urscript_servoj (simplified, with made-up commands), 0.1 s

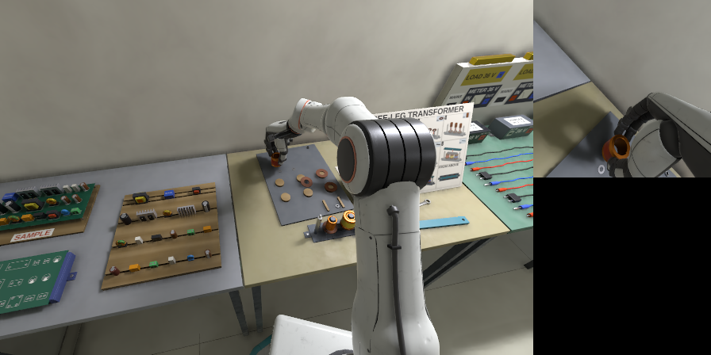R joints -18 36 84 20 32 -51, 738 294 62, 0 0 -100, 77 63 0, 38, tips 21 34 177, 33 95 178, 9 94 178, -14 59 82, -30 59 74. Torso joints 445. Base. Camera 21 175 711, 67 15 -73, 22 -98 0
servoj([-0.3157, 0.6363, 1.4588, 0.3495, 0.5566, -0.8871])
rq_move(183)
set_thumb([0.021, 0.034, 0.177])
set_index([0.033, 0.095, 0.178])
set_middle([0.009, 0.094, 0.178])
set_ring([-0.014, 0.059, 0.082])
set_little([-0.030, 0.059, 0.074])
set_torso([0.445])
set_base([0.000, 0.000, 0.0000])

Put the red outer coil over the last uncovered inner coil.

servoj([-0.2820, 0.5105, 1.6024, 0.4082, 0.5653, -0.9883])
rq_move(211)
set_thumb([0.021, 0.049, 0.174])
set_index([0.032, 0.088, 0.176])
set_middle([0.009, 0.087, 0.176])
set_ring([-0.014, 0.061, 0.080])
set_little([-0.030, 0.059, 0.072])
